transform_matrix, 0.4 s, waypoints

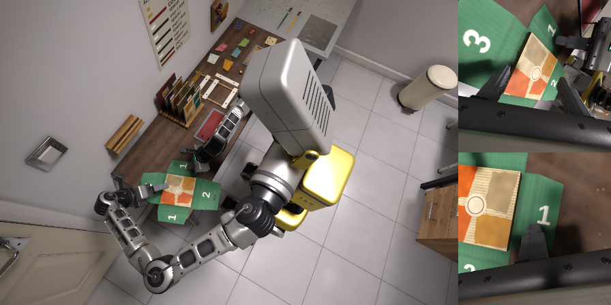R 363 135 17, 35 36 -86, 72 -69 0, 0. L 399 283 68, -30 -65 -70, -54 -49 68, 76. Base. Camera 108 340 981, 14 -35 -93, -85 -53 7
right matrix: 0.599 0.721 0.349 0.363 0.621 -0.693 0.365 0.135 0.505 -0.002 -0.863 0.017; gripper: 0.000
left matrix: 0.785 -0.542 -0.298 0.399 -0.584 -0.490 -0.647 0.283 0.205 0.683 -0.702 0.068; gripper: 0.076
base: 0.000 0.000 0.000

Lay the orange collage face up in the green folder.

right matrix: 0.600 0.720 0.347 0.363 0.622 -0.694 0.363 0.135 0.502 -0.002 -0.865 0.015
left matrix: 0.957 -0.286 -0.043 0.381 -0.256 -0.770 -0.585 0.306 0.134 0.571 -0.810 0.063
